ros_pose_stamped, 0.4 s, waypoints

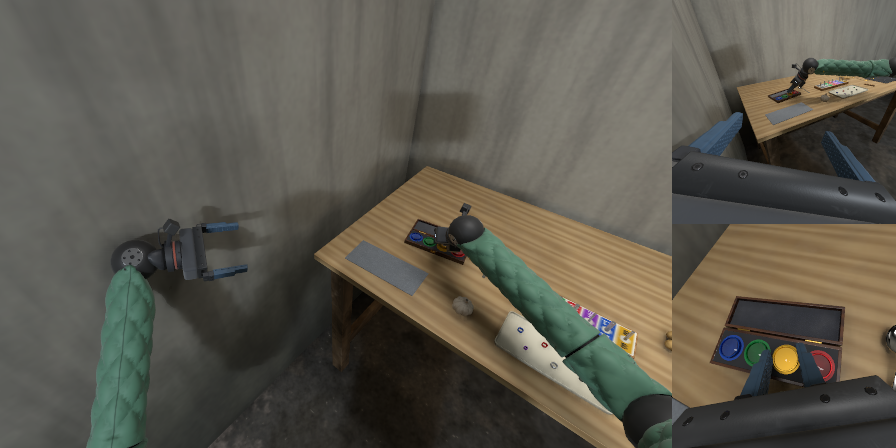R 920 -322 49, 64 -6 -77, -9 -100 0, 34. L 672 266 236, 44 -88 -19, -88 -38 -29, 110. Camera 146 3 765, 76 4 -65, 5 -100 0
right_pose: {position: {x: 0.9199, y: -0.3221, z: 0.0488}, orientation: {x: 0.938, y: -0.044, z: 0.342, w: 0.014}}
right_gripper: {position: 0.0339}
left_pose: {position: {x: 0.6716, y: 0.2659, z: 0.2363}, orientation: {x: 0.589, y: -0.499, z: 0.584, w: 0.251}}
left_gripper: {position: 0.1100}

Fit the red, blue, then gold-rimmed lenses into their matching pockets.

right_pose: {position: {x: 0.9220, y: -0.3209, z: 0.0421}, orientation: {x: 0.938, y: -0.044, z: 0.342, w: 0.014}}
right_gripper: {position: 0.0004}
left_pose: {position: {x: 0.6717, y: 0.2659, z: 0.2362}, orientation: {x: 0.589, y: -0.499, z: 0.584, w: 0.251}}
